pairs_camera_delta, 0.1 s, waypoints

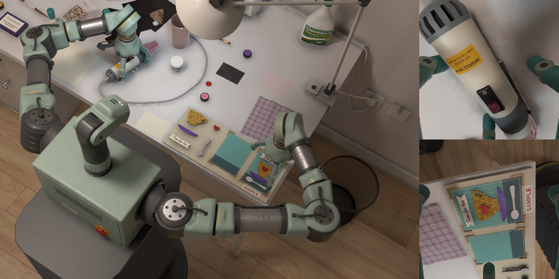R 200 75 1760, -8 47 88, -95 22 -21, 142, tips 0 -82 147, 71 41 147, -71 41 147. L -284 -273 1991, -8 47 88, -70 -66 29, 100, tips 0 57 147, 51 -29 146, -51 -30 147. Base. Camera 1678, 8 -47 -88

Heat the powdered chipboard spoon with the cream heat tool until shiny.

R: position x=+0 y=+0 z=+0 | L: position x=+0 y=+0 z=-1 grip=-27 thumb thumb_x=+0 thumb_y=-15 thumb_z=+4 index index_x=-11 index_y=+5 index_z=+1 middle middle_x=+11 middle_y=+6 middle_z=+0 | base forward=+0 left=+0 turn_left=+0.0
